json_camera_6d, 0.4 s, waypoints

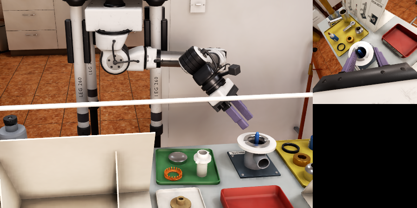R 252 45 1116, 66 75 2, -40 37 -84, 52. Camera 663, 0 -91 -41
{"arm": {"position": [0.252, 0.045, 1.116], "rotation": [0.634, -0.550, -0.544, -0.397, 0.372, -0.839], "gripper": 0.052}}

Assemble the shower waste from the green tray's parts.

{"arm": {"position": [0.118, 0.097, 1.097], "rotation": [0.677, -0.656, -0.335, -0.049, 0.414, -0.909], "gripper": 0.052}}
